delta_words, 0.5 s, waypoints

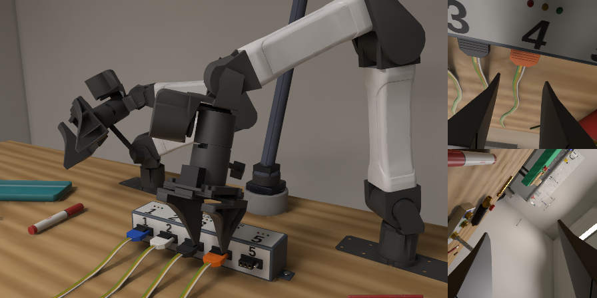R -319 239 850, -48 27 -83, 57 -62 -53, 75. L -19 298 581, -16 95 -27, 86 0 -51, 48. Camera 1163, 0 25 97, 100 0 0

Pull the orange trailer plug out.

L right 4 down 37 away 11 tipaway 1 close 4
